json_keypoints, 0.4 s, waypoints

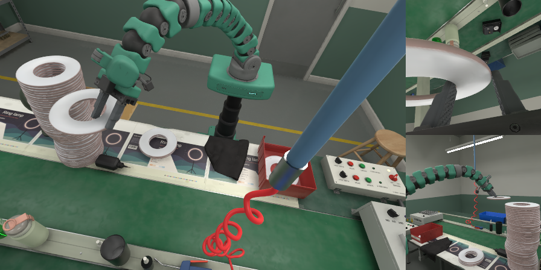R 755 -416 450, 60 -32 -74, 47 89 0, 48. Camera 1107 -134 860, -66 -2 -75, -15 98 11
{"arm": {"points": [683.6, -377.8, 538.2, 739.3, -445.8, 449.7, 771.1, -385.4, 449.6]}}

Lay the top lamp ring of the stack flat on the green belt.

{"arm": {"points": [717.9, -326.7, 461.0, 778.5, -388.1, 372.7, 803.4, -336.3, 372.5]}}
